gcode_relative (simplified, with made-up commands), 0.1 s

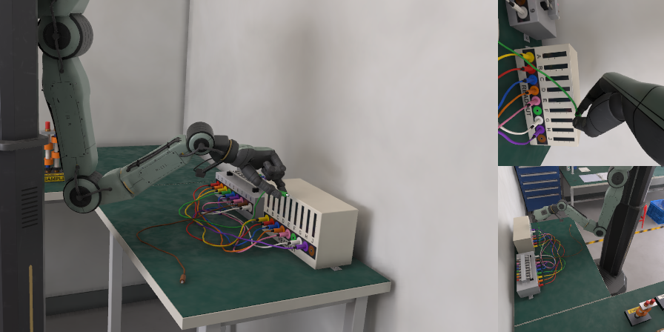R 433 -451 183, 15 -74 -65, 98 1 22, 0, tips 19 43 148, 22 69 150, 9 54 76, -13 52 67. Base. Camera -918 -1265 663, 80 54 -26, 58 -81 8

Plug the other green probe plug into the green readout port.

G91 G1 X-4.3 Y1.1 Z-6.8 A-0.1 B0.9 C5.2 S0.0
M100 (thumb) 0.4 2.6 -1.0
M100 (index) 0.4 -1.6 -1.1
